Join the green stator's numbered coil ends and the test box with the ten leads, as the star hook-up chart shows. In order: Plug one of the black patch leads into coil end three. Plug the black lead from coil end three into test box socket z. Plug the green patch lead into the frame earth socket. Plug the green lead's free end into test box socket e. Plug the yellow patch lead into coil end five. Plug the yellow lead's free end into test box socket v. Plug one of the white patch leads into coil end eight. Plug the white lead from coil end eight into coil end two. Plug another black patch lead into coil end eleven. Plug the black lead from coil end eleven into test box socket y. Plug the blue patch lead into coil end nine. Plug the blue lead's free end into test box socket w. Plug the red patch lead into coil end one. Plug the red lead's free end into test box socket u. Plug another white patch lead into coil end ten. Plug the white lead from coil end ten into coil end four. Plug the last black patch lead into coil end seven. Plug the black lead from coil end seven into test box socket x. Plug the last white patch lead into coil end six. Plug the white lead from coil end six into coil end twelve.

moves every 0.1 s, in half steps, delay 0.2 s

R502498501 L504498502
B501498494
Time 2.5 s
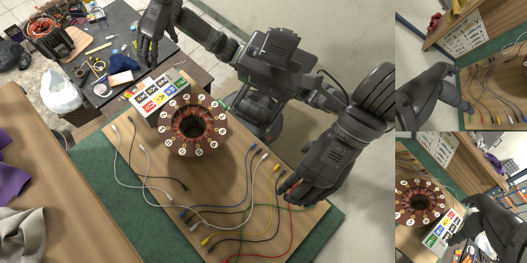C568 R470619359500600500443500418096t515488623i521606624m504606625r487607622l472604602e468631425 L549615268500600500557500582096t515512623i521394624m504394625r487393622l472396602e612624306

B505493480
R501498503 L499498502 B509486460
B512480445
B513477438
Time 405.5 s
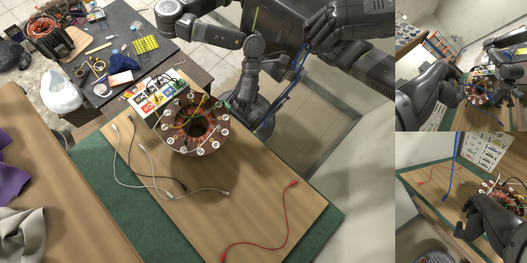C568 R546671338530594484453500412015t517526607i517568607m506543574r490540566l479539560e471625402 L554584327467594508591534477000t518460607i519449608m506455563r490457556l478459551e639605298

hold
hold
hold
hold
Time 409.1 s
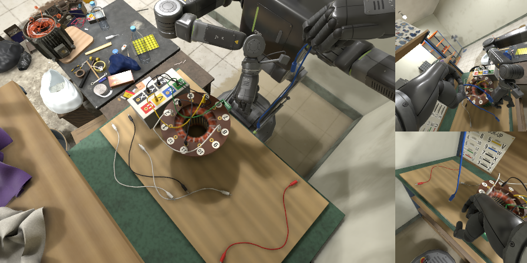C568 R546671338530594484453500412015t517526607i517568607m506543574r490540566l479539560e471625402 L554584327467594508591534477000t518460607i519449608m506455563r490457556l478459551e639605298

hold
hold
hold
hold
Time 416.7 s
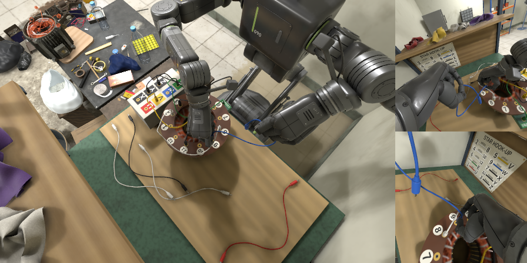C568 R506660305529595495481501402001t517534607i519556609m506545563r490542556l478541551e469628405 L534615296463591518574517565000t518460607i519449608m506455563r490457556l478459551e639612296

hold
hold
hold
R500506504501500498500
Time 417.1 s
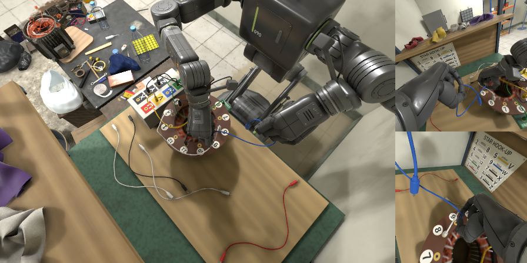C568 R506660305529595495481501402001t517534607i519556609m506545563r490542556l478541551e469628405 L534615296463591518574517565000t518460607i519449608m506455563r490457556l478459551e639612296

R500514504501500494500
R499518502
R499516502e500504500
hold
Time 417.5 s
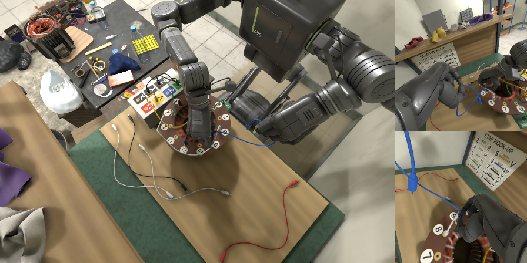C568 R506662306532595496481502402001t517534607i519556609m506545563r490542556l478541551e468629405 L534615296463591518574517565000t518460607i519449608m506455563r490457556l478459551e639612296

hold
hold
hold
hold
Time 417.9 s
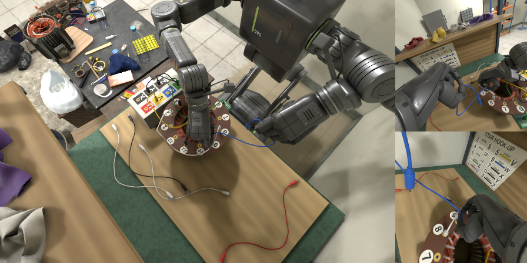C568 R506663306532595496481502402001t517534607i519556609m506545563r490542556l478541551e468629406 L534615296463591517574517565000t518460607i519449608m506455563r490457556l478459551e639612296

R502508505t504526482i506477481r500501500
R502514505t504528480i506475479
R502520505t504528479
R500518504i507474479
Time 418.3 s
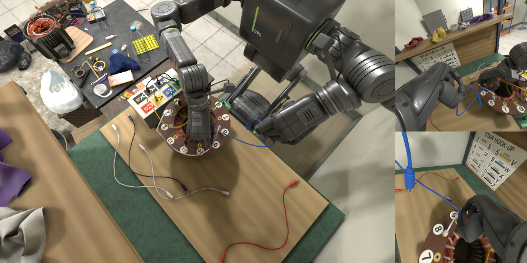C568 R506663306532595496481502402001t518534607i519556609m506545563r490542556l478541551e468629406 L534615296463591518574517565000t518460607i519449608m506455563r490457556l478459551e639612296

R499522506
R499526506
R499526506
hold
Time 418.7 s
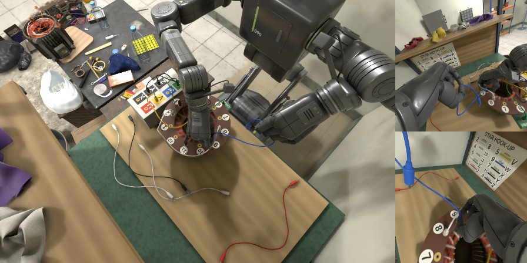C568 R506665306532595495481501402001t518534607i519556608m506545563r490543556l478541551e468631406 L534615296463591517574517565000t518460607i519449608m506455563r490457556l478459551e639612296

R500524504
hold
hold
R503504504
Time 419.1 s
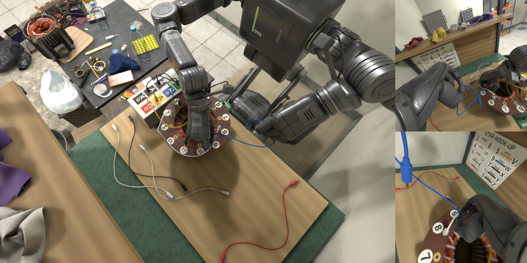C568 R506666306532595495481501402001t519535607i519556608m506545563r490543556l478541551e468631406 L534615296463591518574517565000t518460607i519449608m506455563r490457556l478459551e639612296

R504492502
R504490502
Rt503527480i506474480r500500499
Rt504528479i507474479
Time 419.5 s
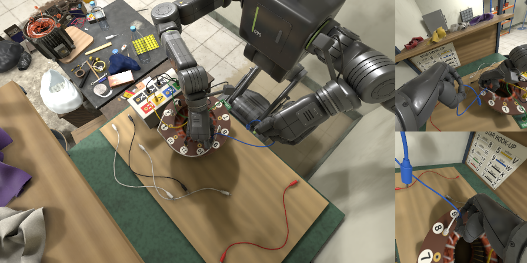C568 R506665306532595496481503402000t518535608i518556609m506545563r490543556l478541551e468631406 L533615296463591518574517565000t518460607i519449608m506455563r490457556l478459551e639612296

Rt504529477i507473477
Ri507472476
Rt504529476
R501496503
R501498503t504529478i507473477
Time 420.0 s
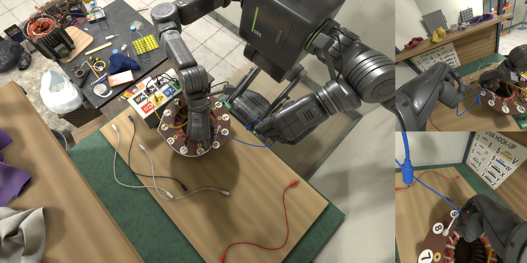C568 R506665306532595496481502402000t518536608i518556610m506545563r490543556l478541551e468631406 L534615296463591518574517565000t518460607i519449608m506455563r490457556l478459551e639612296

Rt503523484i505479483m500500502r500499502l500500501
Rt501509493i502493493m500499507r500498506l501498505
Rt500497499i500505498m500499508r500497507
Rt499495499i499507498r500499507l501498507
Ri499508499
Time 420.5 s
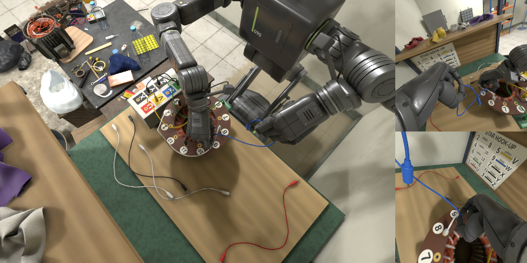C568 R506665306532595496481502402000t518535608i519556609m506544567r490541560l479540554e468631406 L534615296463591518574517565000t518460607i519449608m506455563r490457556l478459551e639612296

Rt499497499i499504500m500500502r500501503l500500503
Rt500500499m500500502r500500502
Rm500500502
Ri500499500m500500502
R501492503t500496500i500503500
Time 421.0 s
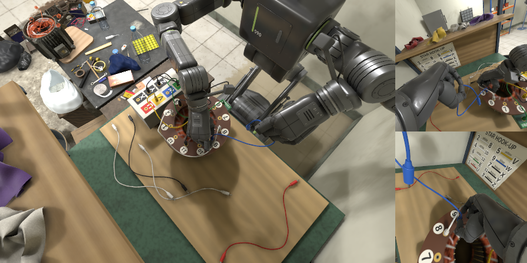C568 R506665306532595496481502402007t517531606i518564607m506543573r490540566l479539559e468631406 L534615296463591518574517565000t518460607i519449608m506455563r490457556l478459551e639612296

R498468504t500495500i500504500
R494442503 L497498505
R477420510 L480498521
R460416520 L459500539
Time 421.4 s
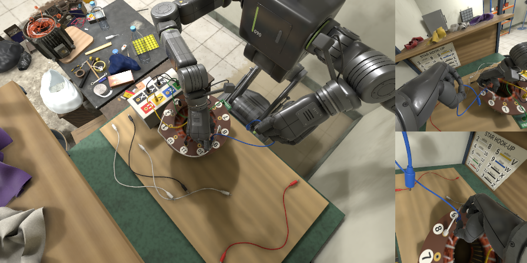C568 R506661306532595496481502402012t517528606i518566607m506543574r490540566l479539559e468630406 L534615296463591518574517565000t518460607i519449608m506455563r490457556l478459551e639612296

R439420531e484460530 L439500556
R429432544500504500500 L428500564
R432452566500510500500 L424500567e428458496
R440470584498516499500 L422500567e424458499
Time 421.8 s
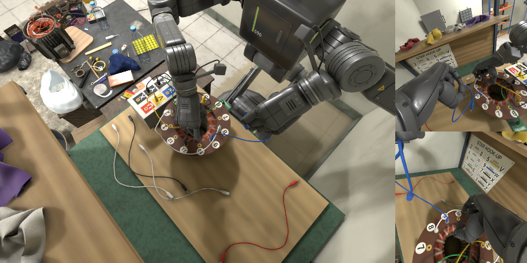C568 R497646310532595496481502402014t517527606i518567607m506543574r490540566l479539559e467622409 L525615304463591518574517565000t518460607i519449608m506455563r490457556l478459551e632609295

R449488597498520499500 L424500568e418462502
R456494601498524499500 L424500568e413464506
R460500601500524500500 L424502568e413466511
R460500601500524500500 L424500568e409466518
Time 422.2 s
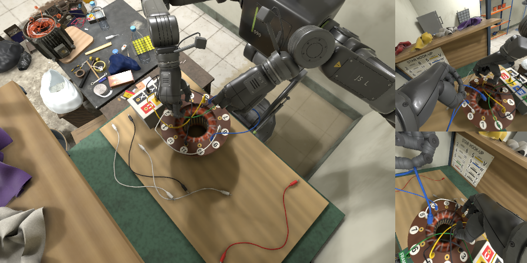C568 R484641326532594491469501405014t517527606i518567607m506543574r490540566l479539559e459620424 L508616317463591517574517565000t518460607i519449608m506455563r490457556l478459551e616600294

R460500603500524500500 L424502568e409470522
R460500603500524500500 L424502567e409474527
R460500601498524499500 L425500565e414476531
R464500599498522499500 L429502562e419480534
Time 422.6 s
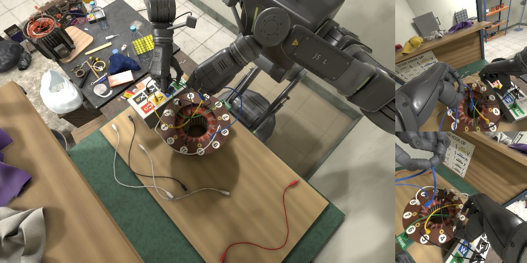C568 R475641349529594484451500413014t517527606i518567607m506543574r490540566l479539559e453621451 L490617332463591517574517565000t518460607i519449608m506455563r490457556l478459551e593592299

R469502585501520498500 L440502554
R477500565501514498500 L454500541
R489500535500508500500 L475498521
L495498506
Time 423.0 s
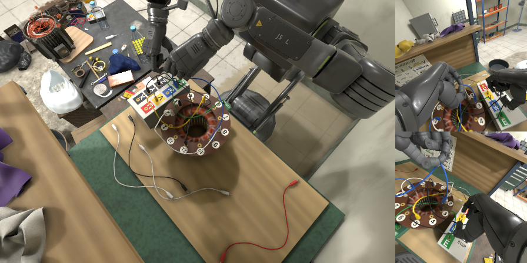C568 R467642366527594479439500421014t517527606i518567607m506543574r490540566l479539559e454623469 L477617343463591517574517565000t518460607i519449608m506455563r490457556l478459551e578589306

R504496497502500501500
hold
hold
hold
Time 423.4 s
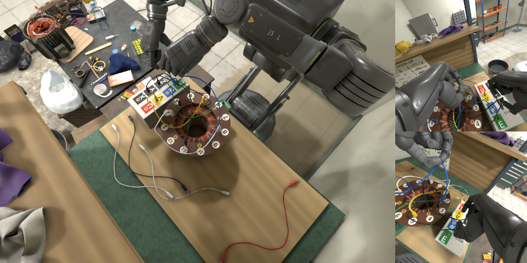C568 R467642368527594479438500422014t517527606i518567607m506543574r490540566l479539559e454623471 L476617344463591517573517566000t518460607i519449608m506455563r490457556l478459551e577589306

hold
hold
R505498498 L506498497
hold
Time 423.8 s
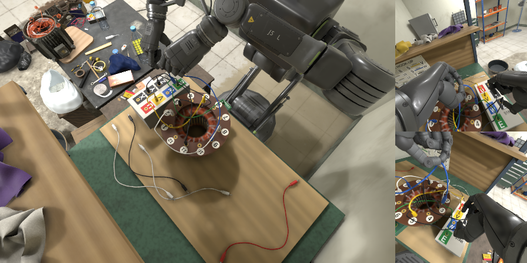C568 R467642368527594479438500422014t517527606i518567607m506543574r490540566l479539559e454623471 L476617344463591517574517565000t518460607i519449608m506455563r490457556l478459551e577589306

hold
hold
hold
R498500478506492492500
R492502455514484482500
